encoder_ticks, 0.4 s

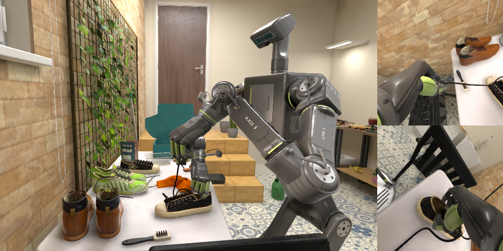R joints 40 41 -77 116 50 -48 -21, 335 -32 56, 18 1 -98, 3 100 2, 17, tips 17 24 107, 17 69 108, 7 43 74, -10 40 66, -22 39 59. L joints 38 35 -24 124 38 -101 51, 472 181 275, 2 -20 -98, -100 -10 0, 0, tips 16 -38 126, 17 -53 126, 6 -45 65, -10 -42 58, -22 -41 53. Torso joints 452. Base. Camera 643 811 467, -29 -95 -13, -96 29 2
2504,2510,1171,3365,2621,1506,1811,17,17,24,107,17,69,108,7,43,74,-10,40,66,-22,39,59,2483,2451,1770,3459,2479,897,2633,0,16,-38,126,17,-53,126,6,-45,65,-10,-42,58,-22,-41,53,452,0,0,2048

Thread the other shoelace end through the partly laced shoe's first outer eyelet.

2500,2505,1168,3357,2614,1504,1814,16,18,27,107,16,73,111,7,43,74,-10,41,66,-22,39,59,2503,2477,1810,3450,2528,882,2610,0,16,-49,123,18,-43,123,6,-45,65,-10,-42,58,-21,-41,52,451,0,0,2048
